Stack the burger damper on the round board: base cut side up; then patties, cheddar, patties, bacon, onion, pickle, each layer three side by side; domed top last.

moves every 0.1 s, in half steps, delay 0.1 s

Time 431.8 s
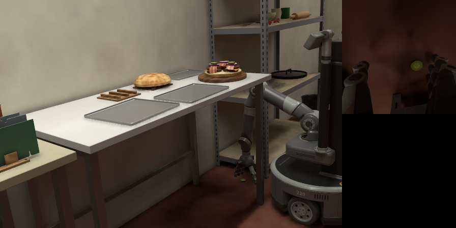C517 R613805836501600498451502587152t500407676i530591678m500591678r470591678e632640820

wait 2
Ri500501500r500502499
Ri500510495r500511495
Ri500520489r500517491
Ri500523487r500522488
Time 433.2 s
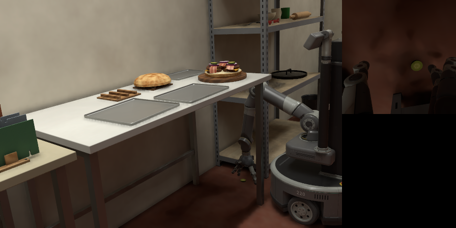C517 R613805836501600498451502587152t500410676i530620661m500588678r470624658e632640819

Rt500509499m500489500
Rt500507499m500488500
Rt500507500m500488500
Rt500507500m500489500
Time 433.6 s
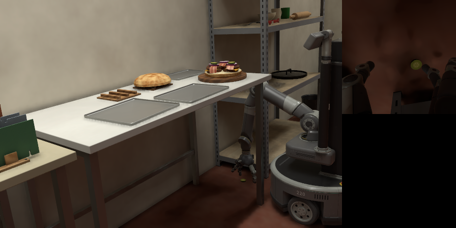C517 R613803836501600498451502587125t500423676i530623658m500571678r470625657e633639819

Rt500507500m500488500
Rt500508500m500488500
R500496500t500508500m500488500
R500488500t500509500m500488497e500488500
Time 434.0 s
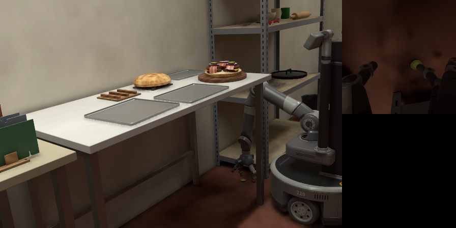C517 R613803836501600498451502587102t500431676i530623658m500556678r470625657e633639819

R500478500t500509500m500488492e498478499
R499468502t500510499m500487485e498468499
R502462501t500510499m500488485e500462500
R500452500t500510500m500497493e503454499
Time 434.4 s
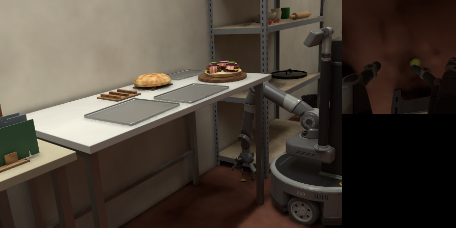C517 R613798836501600498451502587075t500441676i530623658m500539669r470625657e633634818

R500448500t500511496m500497497e504450498
R500452500t500512490m500498499e502452497
R500462500t500512485e500462500
R500464500t500512486e500464500
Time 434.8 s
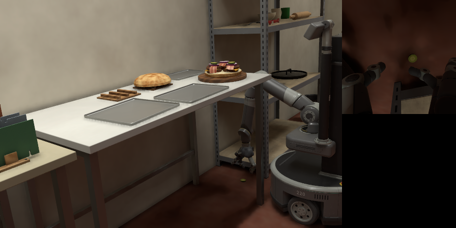C517 R613787836501600498451502587055t500455672i530623658m500533661r470625657e633623818

R500464500t500507497i500500499m500494498r500498502e500464500
R500464500t500505503i500497502m500487495r500493506e500464500
R500464500t500508501i500494505m500481491r500493506e499464502
R500462500t500497499i500505495m500505502r500502498e499460502
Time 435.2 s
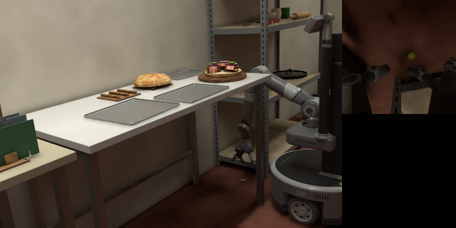C517 R613779836501600498451502587037t500466662i530619662m500526659r470622659e633615818

R500458500t500498495e500458500
R500460500t500501497i500510491m500509505e500460500
R500460500t500500498i500509492m500505501e500460500
R500462500t500499499r500501499e500462500
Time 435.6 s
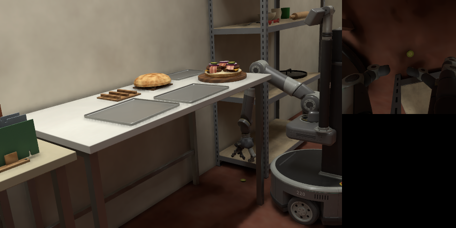C517 R613770836501600498451502587038t500467659i530619662m500529660r470624658e633606818

R500464500i500505496e500464500
R500462500e500462500
R500460500i500501499e500460500
R500462500e498462499
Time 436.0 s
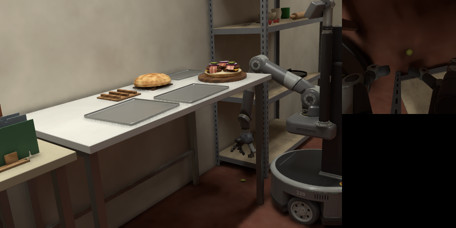C517 R613762836501600498451502587041t500467658i530625657m500531660r470625657e633598818

R500462500e498462499
R500462500e500460500
R500462500e500462500
R500462500e500462500
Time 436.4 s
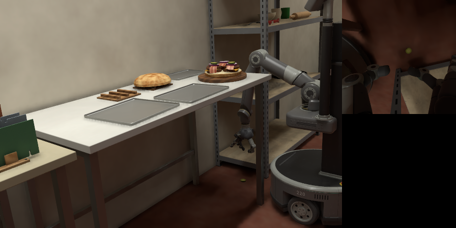C517 R613753836501600498451502587042t500466658i530625657m500531660r470625657e633589818

R500464500e499462502
R500470500e497468505
R500480500e495478504
R500490500e499488502
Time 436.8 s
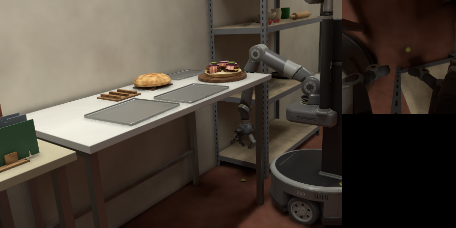C517 R613745836501600498451502587042t500466658i530625657m500531660r470625657e633581819

Re501496498
hold
hold
hold
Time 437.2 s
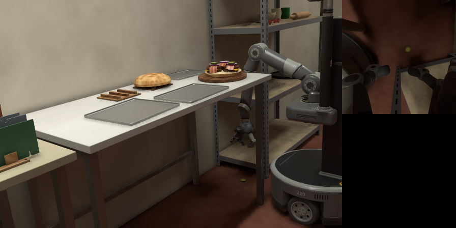C517 R613744836501600498451502587042t500466658i530625657m500531660r470625657e633580819

R499502502
R499518506500496500500
R498538512500492500500
R495564520500488500500
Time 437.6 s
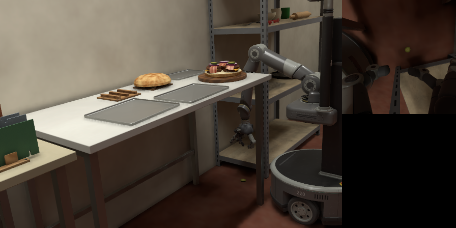C517 R613747837501600498450502586042t500466658i530625656m500531660r470625657e632582819

R491586527502482501500
R491598532502480501500
R491598532502480501500
R491598532502480501500
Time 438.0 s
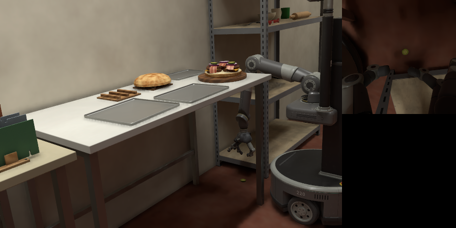C517 R611767843502600499438502579042t500466658i530625656m500531660r470625657e629599826

R491598532502480501500
R494596531502482501500
R494592527502486501500
R495586518501490503500
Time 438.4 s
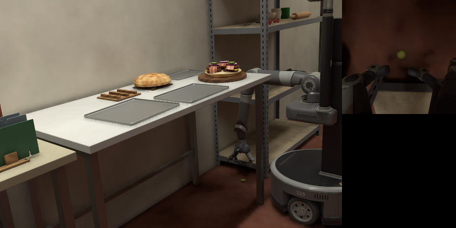C517 R610788850502600499428502569042t500466658i530625656m500531660r470625657e628622831

R497576510501494503500
R500562504
R499546502502498501500
R500526500
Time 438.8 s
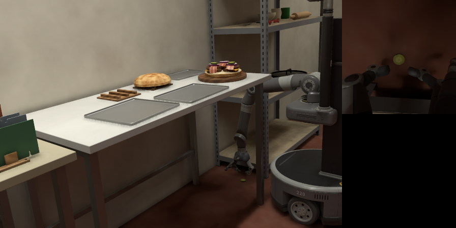C517 R609804852502600499425502566042t500466658i530625656m500531660r470625657e630640832

hold
hold
hold
hold
R499516502
